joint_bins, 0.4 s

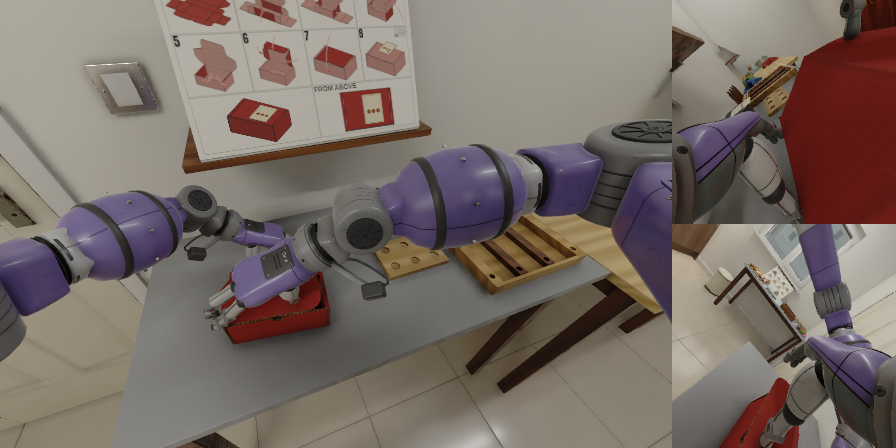R joints 113 43 -104 122 91 -25 -32, 398 41 166, 23 29 -93, -19 95 25, 96, tips 15 -12 123, 24 106 124, 7 107 125, -10 40 66. L joints 100 22 -96 58 128 -51 -74, 572 11 55, 0 -12 -99, 0 99 -12, 96, tips 15 13 123, 24 -106 124, 6 -107 126, -10 -40 66. Torso joints 439. Base. Head -15 42. Camera 164 -22 530, 72 -19 -67, -26 -97 0

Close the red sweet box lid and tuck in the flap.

120 124 121 120 125 136 120 254 128 128 128 128 128 128 128 128 128 128 128 128 128 128 128 128 128 128 128 255 128 128 128 128 128 128 128 128 128 128 128 128 128 128 128 128 128 128
